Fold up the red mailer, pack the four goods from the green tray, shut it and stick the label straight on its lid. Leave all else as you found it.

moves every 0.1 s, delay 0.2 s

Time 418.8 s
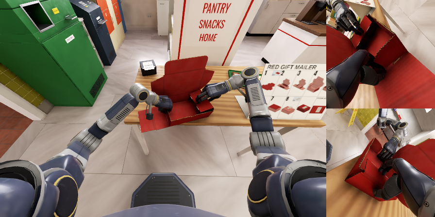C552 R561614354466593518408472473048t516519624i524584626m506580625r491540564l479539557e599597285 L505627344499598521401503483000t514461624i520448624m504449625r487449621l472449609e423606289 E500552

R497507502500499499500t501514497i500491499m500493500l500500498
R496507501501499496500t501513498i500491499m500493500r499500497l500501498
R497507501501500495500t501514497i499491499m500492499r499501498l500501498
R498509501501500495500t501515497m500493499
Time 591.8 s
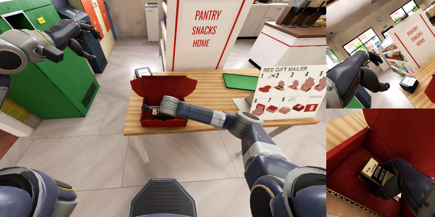C550 R503628345500600500495500600049t516516624i521581625m504580625r487580622l474578609e582588302 L439537356524571567476571434062t515492624i524415625m506415625r490459566l479461560e378565257 E500550

R501500499t499519497i500488499m500494499r500499500l500499500
R501500499500499500500t500507500i500496500m500498500
Rt500499500i500501500m500501500r500501500l500501500
R501500499500500500500t500498500i500502500m500502500r500503500l500503500
Rt500500499i500501500m500501500r500502500l500502500
Rt500499500i500502500m500502500r500502500l500502500
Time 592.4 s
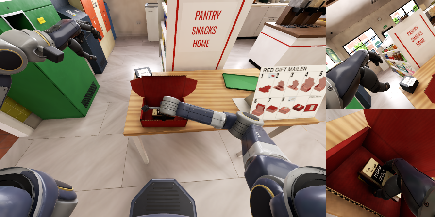C550 R503628345500600500494500600054t516513625i521582625m504582625r487582622l473580609e582588302 L439537356524571567476571434062t515492624i524415625m506415625r490459566l479461560e378565257 E500550

Rt500497500i500504500m500504500r500503500l500503500
Ri500505500m500505500r500502500
Rt500494500i500507500m500507500r500503500l500506500
Ri500506500m500507500l500506500
Rt499494500i500507500m500508500r500504500l500507500
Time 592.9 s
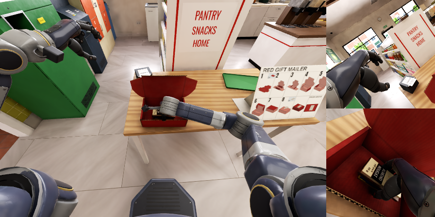C550 R503628345500600500494500600062t516510624i521587626m504586625r487585622l473584609e582588302 L439537357524571567476571434062t515492624i524415625m506415625r490459566l479461560e378565258 E500550

Ri500501500m500507500r500504500
Ri500498500m500506500
R500498499t500499500l500501500
R500495499i500498500m500502500
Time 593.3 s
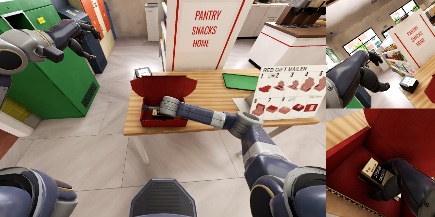C550 R503628345500600500494500600073t515505625i521591626m504594625r487589622l473591608e582588302 L439537356524571567476571434062t515492624i524415625m506415625r490459566l479461560e378565258 E500550

R501484499m500497500
R501472499m500494501
R500466499m500494500
R501465497m500496500e498483508 L501501498499501500500
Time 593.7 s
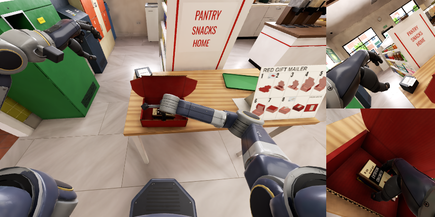C550 R503621345500600500495500600072t515504624i521589626m504593625r487590622l473592608e581585303 L439537356524571567476571434062t515492624i524415625m506415625r490459566l479461560e378565257 E500550

R503463494e500481508 L500511497494503497500
R506462491500499502500t500502500i500498500m500498500r500498500l500498501e503482505 L498521496488506495500
R519471492499496506500t500506500 L498525495485508494500
R534483495497494510500t500503500i500498500m500497500r500497500l500497501 L498526494484508494500
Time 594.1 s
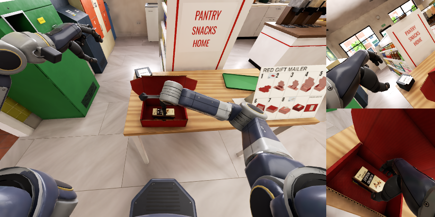C550 R504605343499600500494500600070t515504624i521589626m504589625r487589622l473592608e582578306 L438542355530575559476565428062t515492624i524415625m506415625r490459566l479461560e378567257 E500550

R545493496496493513500t500506500i500497500 L499526494485508494500
R550496497497491514500t501514499i500492500m500495500r500496500l500496500 L499526495485508494500
R551498498497491515500t500501500i500499500m500499500e540526448 L498527495484508494500e503506505
R550499498496491515500t500510499i500494500m500495500r500496500l500496500e530523449 L497527495484508494500e502505505
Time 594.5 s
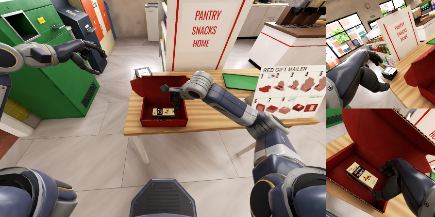C550 R521601341481598494482502598057t515513624i521584626m504586625r487586622l473588609e600586291 L437554352543583535472550418062t515492624i524415625m506415625r490459566l479461560e379572258 E500550

R549498499496491515500t499496500i500499500m500497500e520521454 L497527495485508494500e503506506
R549497500497491514500t499500500i500497500m500496500r500496500l500497500 L498527495485508495500
R548494501497491514500t499500500i500499500m500499500 L498528495485508495500
R546491504496491515500t500501500i500496500m500496500r500496500l500497500 L498528495485507494500
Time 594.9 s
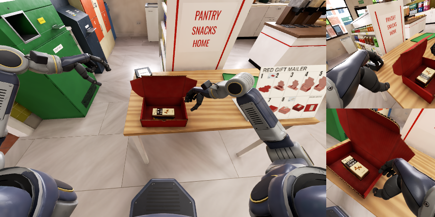C550 R542600341461591486469502595051t515515624i521581626m504581625r487582622l473583609e610595271 L437567350554584509465532412062t515492624i524415625m506415625r490459566l479461560e381575260 E500550

R544485507496491515500t501503500i500498500m500499500 L497528496484507494500
R542480509497491514500t501511498i500494499m500496499r500496500l500496500 L497528496484508494500
R540478511497491514500t500501500i500498500m500499500 L498528495485508494500e506504512
R536478511497491513500t501511499i500493499m500496500 L498527495486507495500e505503511
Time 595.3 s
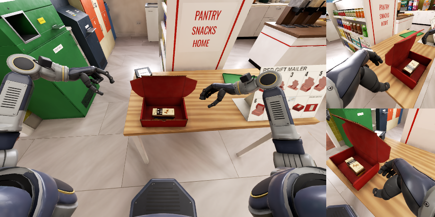C550 R561593344444579475456498590044t515519624i521577625m504579625r487578622l473580609e612595269 L436579347561577483457515411062t515492624i524415625m506415625r490459566l479461560e383579264 E500550

R522485507498494508500t500496501i500500501 L499516497491504497500e504502508
Ri500501500m500498500 Le502500504
Rt499494501
hold
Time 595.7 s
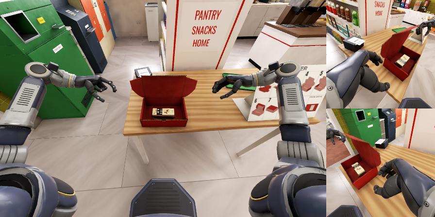C550 R571586347437570467449494586036t516523624i521574626m504575625r487576622l473578609e613589273 L435587345564570468451505413062t515492624i524415625m506415625r490459566l479461560e385580267 E500550

hold
hold
hold
R500500499
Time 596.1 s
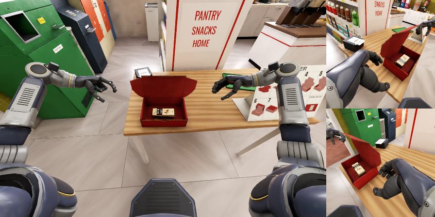C550 R571587347437571467449495586042t515519625i521575625m504575625r487576622l473578609e613589274 L435587345563571469451505413062t515492624i524415625m506415625r490459566l479461560e385580267 E500550

L500499499
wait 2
Lt500501500i500499500
Lt500505500i500494501m500496500r500500503l500501501
Lt500512501i499488501m499490501r499501523l501503513
Lt500517499i498483499m498483500r496473550l499491538
Lt500515498i498489499m498483500r497445550l494458546
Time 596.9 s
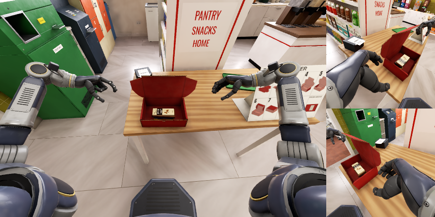C550 R571587347437571467449495586042t515519625i521575625m504575625r487576622l473578609e613589274 L435587345563571469451505413068t515495625i524411626m506413626r490460568l479462561e385580267 E500550

Li498492498m499489499r498441529l491437529
Li499497499r500459506l494449506
Lr501482499l499474494
Lr500491499l501490495
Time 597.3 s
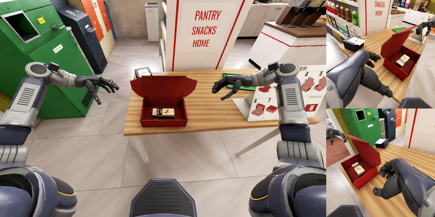C550 R571587347437571467449495586042t515519625i521575625m504575625r487576622l473578609e613589274 L435587345563571469451505413096t515512623i521395625m504394625r487402623l471406607e385580267 E500550

R498500503499504503500t500498500i500501500m500502500r500502500l500501500 L501500502500498498500t500497501i500501501m500501500r500499499l500496498
R495501510498509507500 L503501508499493495500t500491502i500505501m500503500
R493502515497513509500t500497500i500503500m500503500r500503500l500503500 L505501511498490493500t500499500i500501500m500501500r500504500l500502501
R493502516497515510500e495513494 L505501512498489493500t500488503i500507502m500506501
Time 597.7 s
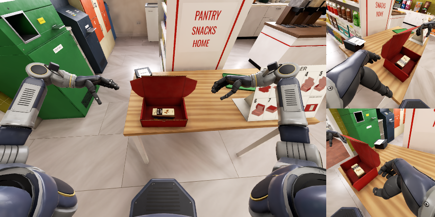C550 R570587349432567470455494589044t515517625i521576625m504577625r487577622l473579609e612591273 L436587347567568471456506411096t515509624i521398625m504395625r487396622l472397603e385581267 E500550

R493502516497515510500t500497500i500503500m500503500r500503500l500504500 L505501512498489493500t500499500i500502500m500503500r500503500
R493502515497515510500i500502500 L505502511498489492500m500504500r500503500
R492502516497515510500t500496500i500503500m500503500r500503500l500503500 L505502511498489492500t500501499i500501499m500503500r500505500l500504502
R492502516497514510500 L505501511498489492500m500504500
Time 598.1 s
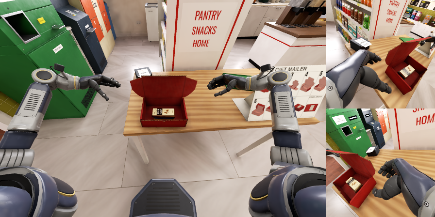C550 R566588357418554484477493597050t515514625i521579625m504580625r487580622l473583609e609597271 L439587353579559481472507404089t515505625i521403626m504399626r487399622l472399604e387587265 E500550

R492503515498514510500t500496500i500504500m500503500r500504500l500503500 L505501511498489493500i500504500m500504500r500505500l500505502e502508496
R492503515497515510500 L506502511498489493500t500499499m500504500l501500500e502507496
R491502515497515509500t500497500i500504500m500504500r500504500l500502500 L506501511498489492500t500497500i500504500m500504500r500505500l500504502
R489502514498513508500i500502500l500502500 L506501511498489492500t500496500i500504500m500504500
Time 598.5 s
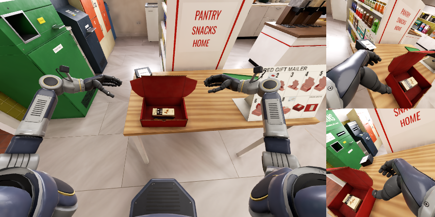C550 R562588365409540501500496600057t515510625i521583625m504583625r487584622l473586609e604604268 L441587359587549493489506401083t515503625i521406626m504404626r488405622l472404606e388590263 E500550

R484501510498511507500t500501500i500499500m500499500r500499500l500499500 L506502512498489493500t500496500i500504500m500504500r500505500l500506503
R477500504499508505500m500498500e493508496 L506502512498489493500i500504500m500505500
R472500500500505502500t501501500i500499500m500500501r500495500l500496500 L508501510498489493500t500497500i500504500m500505500r500505500l500504501
R470499498500503501500t501510499i500495500m500498500 L509501509498489493500t500496500i500504500m500505500l500503501
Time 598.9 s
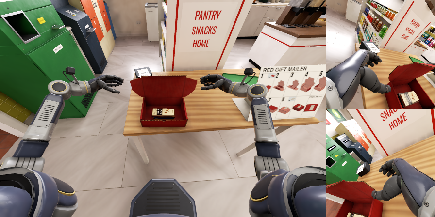C550 R555589371406531516516500599059t515510625i521584625m504584625r487585622l473586609e600609266 L444588366592539507506503400074t515499625i521411626m504409626r488410622l472409609e390595262 E500550

R469499497500502500500t500502500i500496500m500497500l500498500 L514501507499491495500t500491500i500504500m500505500r500505500l500505500
R471500498500502500500t500504500i500495500m500495500r500497500l500497500 L522500504500494497500t500497500i500504500m500505500e501501502
R473500499500502500500t500503500i500495500m500495500r500495500l500496500 L529499500500496498500t500497500i500504500m500505500r500505500l500504500e500498504
R475499499500503500500t500504500m500495500l500496500 L531499498t500497500i500504500m500504500l500502500e500497505
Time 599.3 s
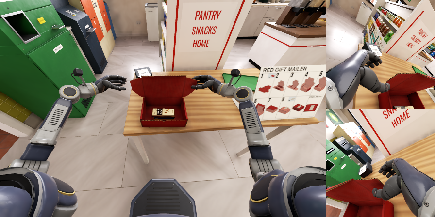C550 R541589370407531519520500598051t515514624i521579625m504581625r487581622l473582609e597611267 L451588370593531518519500402061t515492625i521416626m504416626r488416622l472415609e392597261 E500550

R481499499t500505500i500497500m500498500l500497500 L531500498500498500500i500505500m500505500r500505500l500504500
R491499499t501515497i500492499m500496499 L528500499500497501500t500497500
Rt500503500i500498500m500498500r500499500 L527499499500497500500t500496500i500505500m500505500r500505500l500505500
Rt499496500i500501500m500499500 L526499500500498500500t500496500
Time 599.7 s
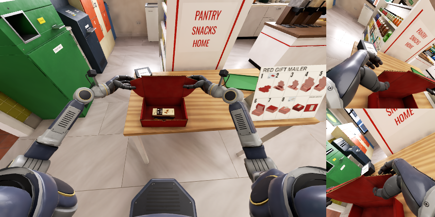C550 R533588371407531522523501597038t516522624i521574625m504576625r487576622l472578609e595612268 L464588370592531522523500403053t515489625i521421626m504421626r488421622l472419609e392595264 E500550

Rt499491501 L520499500t500496500e501495510
Rt500495500 L509499499500499500500t500496500e500496505
Rt500499500i500501500 Li500502500m500501500e500499501
Lt500491499i500505499m500503499
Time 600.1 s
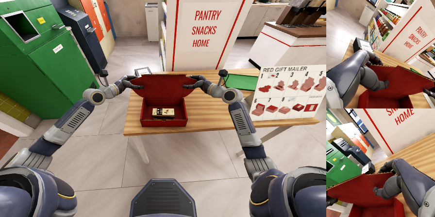C550 R533589371407531522523500597042t515518624i521574625m504575625r487576622l472578609e595612268 L472588370592531524525500403045t515485625i521424626m504425626r488424622l472422609e392593267 E500550

L500500499t500498500i501500500m499500500
hold
Li500497500m500498500
L501500498
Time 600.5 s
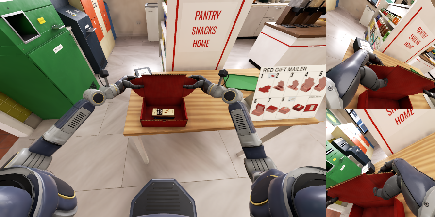C550 R533589371407531522523501597041t515518624i521575625m504575625r487576622l472578609e595612268 L472588370592531524526500403040t515480625i521426625m504425625r488424622l472422609e392594267 E500550

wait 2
L500499499
hold
R500500499500501500500t500503500i500497500m500497500r500497500l500497500 Lt500498500i500503500m500503500r500503500l500503500
R498500498500505500500t500507500m500498500 L503500498500496500500t500493499i500502500m500501500
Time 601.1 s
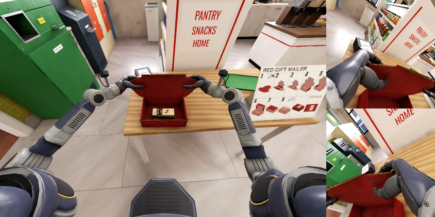C550 R533589371407531522523501597041t515518624i521575625m504575625r487576622l472578609e595612268 L472589370592531524526500403042t515481625i521425625m504424625r488424622l472422609e392594267 E500550

R495500496500508500500t500503500m500497500r500497500 L505500496500492500500t500496500i500502500m500503500r500503500l500503500
R494499495500511500500t500505500i500498500r500497500l500497500 L507499495500489500500t500495499i500502500m500501500r500503500l500503500
R493499495500512500500t501513497i500492499m500495499r500496500l500495500 L508498495500487500500t501487497i500507499m500504499r500505500l500504500
R492499494500514500500t500501500i500499500m500499500 L508499495501485500500t500498500i500504500m500505500
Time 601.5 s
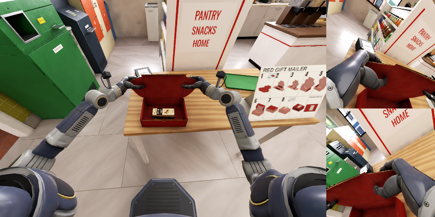C550 R532589370410531532534501594033t515523624i521572625m504572625r487572622l472575609e592615266 L474589369589531533535499407034t515476624i521427625m504427625r488428622l472426609e395599266 E500550

R491499494500517500500t501508498i500495499m500497499l500498500 L508500494501483501500i500500501m500501500r500502500
R490499494500518500500t501512497i500494499m500496499r500496500l500499500 L510500494500482500500t500495499i500502500m500501500r500502500e538529502
R488500494500518500500t501515496i500492498 L511499495500482500500t501488497i500505499m500501499e536521505
R487500495500517500500t501507498i500497499m500498500r500499500 L513500495500483500500t501492498i500504499r500501500e533516507
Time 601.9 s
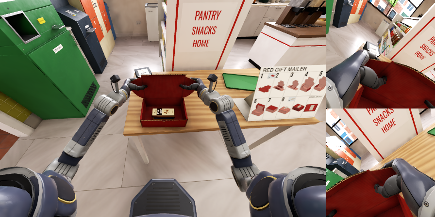C550 R529588369421531553555501583019t515532622i521565624m504568624r487568622l472571609e581621263 L476588368578531555558500418027t515472624i521430625m504430625r488432622l472428609e411614265 E500550

R488501496500515500500t500491502i500506501m500503501r500504500l501502500 L513501496500485499500t500506501i500497500m500498500r500496500l501498500
R489502497500511500500t499481504i500510502m500506501r500507500l501504500 L511501497500489499500t499515503i500493501m500496501r500494500l501497500
R490502498500508501500m500505501 L510502498500492500500
R491502499500506501500t499487502i500509501m500507501r501506499l500506500 L509502499500494500500t500511501i500492501m500495501r500495500l500495500
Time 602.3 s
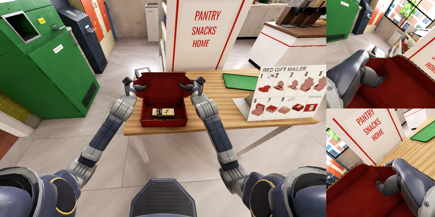C550 R527588368435531569573500569023t516531623i521568625m504570625r487571622l472573609e573624264 L479588367563531571574500433026t515471623i521431625m504429625r488429622l472426609e422619268 E500550

R491502499500505500500t500494500r501503499l500504500 L509502499500495499500t500505500i500495500m500497500l500496500
R491502499499505500500t500493500i500509500m500508500r501505499l500507499 L509502499500495499500t500506500i500492500m500495500r500495499l501493500
R492502499499504501500t500497500i500505500m500502500 L508502500500496500500i500495500m500498500
R493502499500503501500t500494500i500507499m500503499r500505500l501506499 L508502500500497500500t500506500i500493499m500495500r500495499l501494499
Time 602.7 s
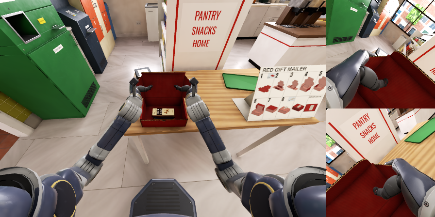C550 R525588368442531575579500561044t515519624i521578626m504577626r488579621l472579609e570624266 L480588367556531577581500441043t515481624i521422626m504424625r487421622l472420609e426619271 E500550

R493502500500503500500t500495500i500506499m500502499r500503500l501504500 L507502500500497499500m500496500l500495499
R493503500500503500500t500494500i500507499m500504499r500504500l501507500 L507502500500498499500t500506500i500494499m500494500r500495500l500495499
R493503500500503500500m500504500r500503500l500506500 L507502501500498500500i500495500r500496500l500495500
R494503500499502500500t500495500i500505500m500505500r500504500l500507499 L507502501500498500500t500505500i500494500m500496500r500495500l500494500
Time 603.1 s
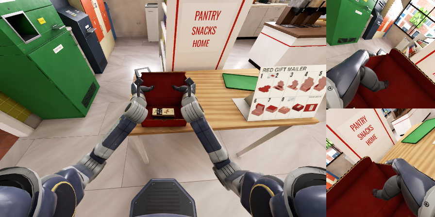C550 R523588367445531578582500557055t515513624i521585625m504582625r488585621l473586609e569624268 L482588367552531579583500445054t515486624i521416625m504419625r487416621l473414608e428619273 E500550

R494502501499502500500t500495500m500505500r500504500 L507502501500498500500t500504500m500497500r500497500l499492498
R494503501t500495500i500504500m500506500r500504500e500497507 L507503501500498500500t500505500i500495500m500496500r500497500l500494498
R494503501500502501500t500496500i499503500m500504500r500504500l500501499 L506503501t500504500m500496500r500499501l500498499
R495502501500502501500t500496500i499504500r500504500l500502499 L506502501500499500500t500505500i500496500m500495500r500498501l501499499
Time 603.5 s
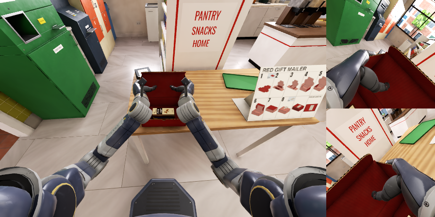C550 R522588367449531580584500554069t515507624i521592625m504589625r488592621l473594607e568623270 L484588367548531582586501449067t515493624i521408625m504413625r487409621l472404607e430618276 E500550

R494502501499502500500t500495500i500504500m500502500 L507502501500498500500t500505500i500497500m500496500r501498501
R495503501499502500500t500495500i500504500m500503500r500502500l500503499 L507502502500498499500t500505500i500496500m500496500r501496500
R495503501500502500500t500496500i500503501m500503500l500501500 L506502502500498499500t500505500i500496501m500496500r501496500l500499500
R494502501500502500500t500496500i500503501m500504500r500502501l500501500 L506503502500498500500t500504500i500496501m500496500r500496500
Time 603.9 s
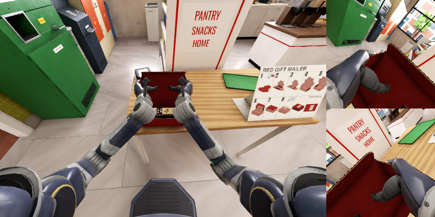C550 R521588368452531582586500550079t515501624i521598624m504593625r488596621l473597606e567622272 L485588367546531584588500452078t515498624i521403625m504408625r488405622l473403606e432618278 E500550

R494502502499502500500t500496500i500502501m500504500r500502501l500501500 L506503502500498500500t500504500i500498500m500495500r500497500l499499500
R493502502499502500500t500496500m500504500r500503501l500502499 L507502502t500504500i501500500m500496500l499498499
R493503501 L507502502499500500500i500502501
R494502500500500500500i501495501r500500499 L506503501i500504501
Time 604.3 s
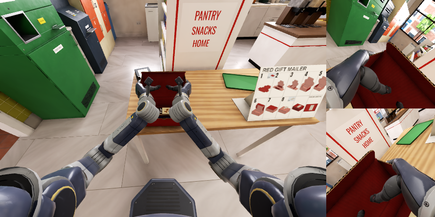C550 R519588368456531584589500546091t515496624i521606624m504598625r487599622l472598606e565621275 L486588368542531585590500456090t515504624i521396624m504402625r488401622l472402606e434617280 E500550

R494502500 Li500507502
Ri500491502r500499500 L506503501500501500500i500509502
Ri500490502 Li500509502
Ri500489502 Li500509502
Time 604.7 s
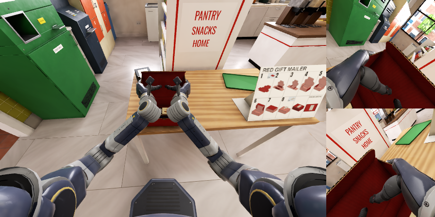C550 R519588368457530585589500545092t515495624i521605624m504599625r487601621l472599605e565621275 L486588368541531586590500457092t515506624i521395624m504401625r488400622l472402606e435616281 E500550

Ri500489502 Li500510502
R496502500t500501500i500492502r501500500l500498501 L505502500t500497500i500507502m500502500r500503500l500501500
R498502500499496500500t501506501m500498500r500499500l500495502 L502502500500504501500t501493501i500508502r500506500l500504502
R501502499499494500500t501513502i500490503m500496501l500495502 L499503499500506501500t501485502i499512502m500504500l500503501e490502493
R503503498500494499500t501523502i500484503m500493501r500497500 L498503499500507500500t501475501i499517502m500506500r500503500l500502501
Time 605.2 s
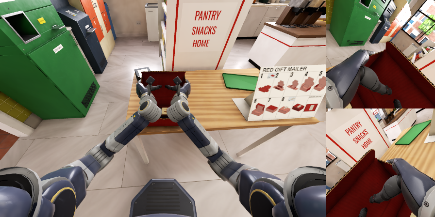C550 R519588368456530585589500546090t515496624i521602624m504599625r488600622l472598606e565621274 L486588368541531586590500457089t515504625i521398624m504402625r488402622l472404606e434617280 E500550

R504503499500493499500t501524500i500484502m500493500r500497500 L497502499500507500500t501475500i499516502m500506500r500504500l500499500
R505502499499493500500t501524498i499483501m500494499r500496500 L496502499500507500500t501478499i500514502m500505500r500504500
R507502498499493500500t500514498r500496500 L494503498500507500500t500490499i500510501r500504500
R515503497500493500500t499483499i500496499m500495500r500489500l500493502 L485503496500508500500t499520499i500500498m500502500r499503500l500502501
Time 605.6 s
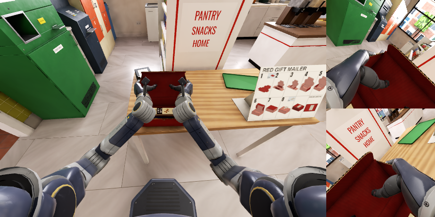C550 R522588368449531581585500553056t516520626i521590627m504591626r488597622l472594607e568623270 L483588367548531582586500450053t516478626i521411627m504409625r488407622l473407608e430618276 E500550

R524503495500492500500t499481499i500499498m500495500 L476502495499509500500t499519499i500501497m500506500r499506500l499504501
R531501493500491500500t499482499i500504498m500498500r500495500l500496502e512505476 L471501494500509500500t499517499i500497498m500503500r500503500l500503501e482506470
R533499492500491500500t500496499i500501499m500498500r500497500l500497500 L468499491501509500500t500503499i500501500m500503500r500503500l500503501e482504469
R534499488500491500500l500498500 L467499487500510500500t500498500i500503501r500502500l500503500
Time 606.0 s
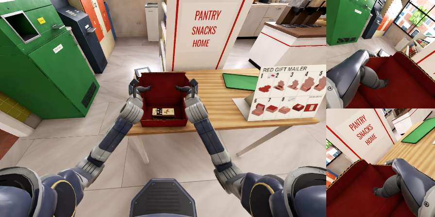C550 R530589366441531574578501562057t515512625i521583625m504585625r488586622l472588609e572625260 L476588365557532576580500440059t515489625i521416625m504414625r487413622l472410609e424621264 E500550

R535499484500490500500t500504500i500496500m500496500r500496500l500497500 L466499484500511500500t500491499i500506500m500502499r500505500l500506500
R535499482500489500500t500505500m500499500r500496500l500498500 L466499482500512500500t500499500i500501500m500501500e479496466
R532499483500487499500t501514499i500492500m500497500 L468499482500512501500t501487499i500507500m500505500e471489469
R522499490500486497500t500504500i500498500m500499500 L478499489500514503500t500502500i500499500m500503500
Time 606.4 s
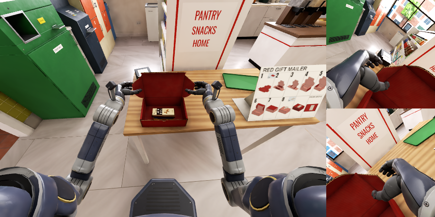C550 R543589361432531566570501571058t515510624i521583625m504584625r488584622l472586609e574627252 L463588360567531568571500430056t515488625i521418625m504415625r487416622l472415609e419622253 E500550

R511499498500484495500t500505500i500497500m500497500 L488499497500516505500m500502500r500499500l500499500
R504499503500483493500t500499500i500500501m500499500 L495499503500516506500
R501498505501483493500t500496500i500502500m501500500r500501500 L499499505500517507500t500504500i500498500m500499500
R500498506501483493500t500493500i500504500m500502500l500501500 L500498505500517507500
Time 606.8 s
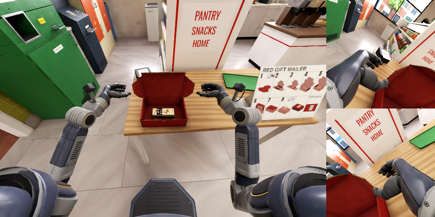C550 R552589357420535548550497586045t515519624i521578625m504581625r488581622l473584609e584623251 L453588356579535550553503415052t515486624i521419625m504419625r488418622l472416609e400611245 E500550

R500498506500483493500t499493501i500504500r500502500 L500497506500517507500t500502500i500499500m500499500r500499500l500499500
R500497505500483493500i500503500l500502500 L500497506500517507500i500499500m500499500
R499497506501483493500t500497500i500502500m500502500r500502500 L501497506500517507500t500502500i500498500m500499500r500499500l500499500
R499498506501484493500 L501497506501517507500t500501500i500499500m500499500r500499500
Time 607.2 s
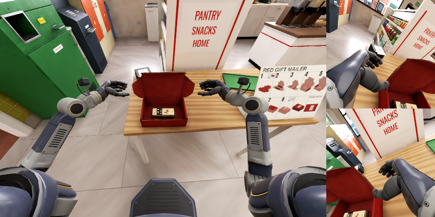C550 R552588359414544526526493596055t515512624i521582625m504582625r488583622l472585609e596615259 L453588358585545529528508404056t515489624i521418625m504418625r487417622l472415609e389597252 E500550

R499498506500484493500t500498500i500502500l500501500 L502498505501517507500t500501500i500499500m500498500r500498500l500499500
R499498506500483492500t500499500i500501500r500501500 L502498505500517508500t500501500i500499500r500499500
R499497506501483492500t500499500i500502500m500501500r500502500l500501500e512475525 L502498506500517508500t500502500r500499500l501499500
R498497506501483493500i500501500r500501500e509474525 L502498506501517507500i500499500r500499500
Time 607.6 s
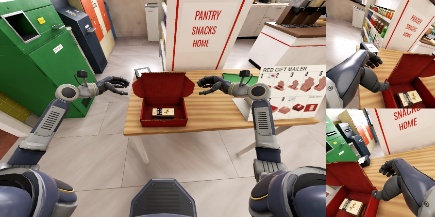C550 R552588361416554505499491600059t515510624i521584625m504584625r488584622l472586609e602606269 L454588360584554507502510400058t515490624i521417625m504416625r487416622l472414609e388591262 E500550

R498498505500483493500t500499500i500501500m500502500r500501500l500501500 L502498506501516507500i500498500m500499500l500499500
R498498505501484493500t500499500r500501500 L501497505500516507500r500499500l500499500
R498498506501484493500t500498500i500501500l500501500 L502498505500517508500t500501500m500498500r500498500
R498498505500483493500m500501500r500501500 L502498506501517508500l500499500
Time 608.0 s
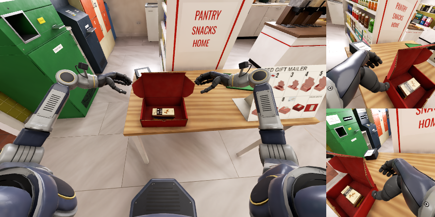C550 R551587363424563483472491596061t515509624i521585625m504585625r488585622l472588609e604595280 L454587362577563486475509404061t515491624i521415625m504415625r487415622l472413609e390584274 E500550

R498497505500484493500i500501500 L502498505501516507500r500499500e511478528
R499498503501491496500 L502498502500509504500e507485517
L501498500500503501500
R500499498500500499500 L500499498
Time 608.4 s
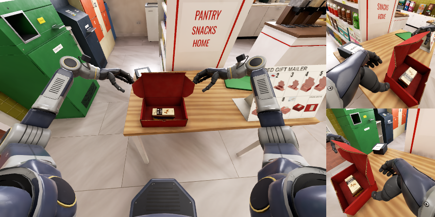C550 R551587365436570467450495586063t515508624i521586625m504586625r488586622l472588609e602585289 L455587364564570469452506413063t515492624i521414625m504414625r487413622l472411609e394576284 E500550

R500499498
R500500499500500500500
hold
R496499501t500503500i500498500m500499500r500498500l500498500 L504500501t500497500i500502500m500501500r500502500l500502500
